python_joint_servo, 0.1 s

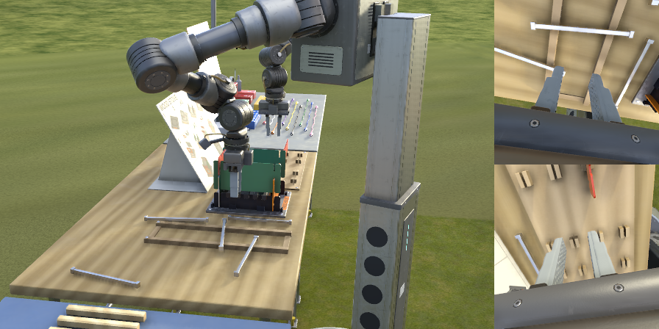R joints 83 43 -124 105 -53 -14 38, 436 -330 139, -1 0 -100, -94 -35 1, 29. L joints 69 45 -127 139 -62 -48 17, 226 300 147, 0 0 -100, 35 -94 0, 33. Torso joints 921. Base. Camera -553 1608 708, 47 -83 -31, -87 -50 1
right.servo_j([1.442, 0.753, -2.161, 1.824, -0.931, -0.246, 0.658])
right.gripper.move(0.029)
left.servo_j([1.209, 0.794, -2.214, 2.428, -1.089, -0.832, 0.294])
left.gripper.move(0.033)
torso.move(0.921)
base.move(0.000, 0.000, 0.000)

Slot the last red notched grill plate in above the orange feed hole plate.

right.servo_j([1.405, 0.858, -2.153, 1.732, -0.885, -0.211, 0.472])
